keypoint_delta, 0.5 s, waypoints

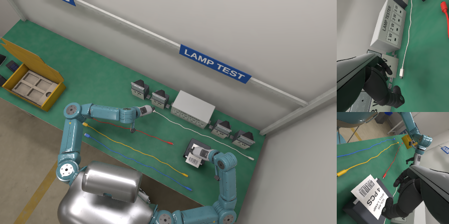R 232 1145 207, 10 97 23, -92 0 40, 20, tips 16 21 106, 17 70 107, 6 43 74. L -63 1221 462, -12 94 31, -91 2 -42, 22, tips 17 -20 107, 17 -71 108, 6 -44 74. Base. Camera 1289, 6 93 35, 100 -6 0

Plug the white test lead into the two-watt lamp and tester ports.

R548493501518498485520499507t501501501i500502501m500501500 L545530523508488536505490517t500497499i500500500m500501500 B500500500
